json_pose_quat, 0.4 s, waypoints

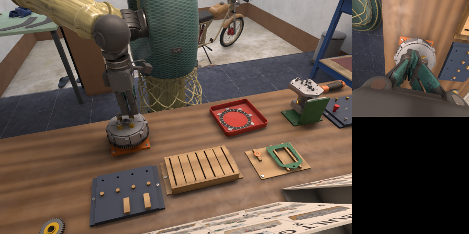R 709 -304 110, 0 1 -100, 97 -22 0, 0. Base. Camera 1266 -307 529, -73 19 -65, 29 96 -4
{"arm": {"position": [0.709, -0.304, 0.110], "rotation": [0.003, -0.783, -0.623, -0.002], "gripper": 0.000}, "base": [0.000, 0.000, 0.000]}

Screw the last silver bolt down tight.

{"arm": {"rotation": [0.003, -0.834, -0.552, -0.003]}}
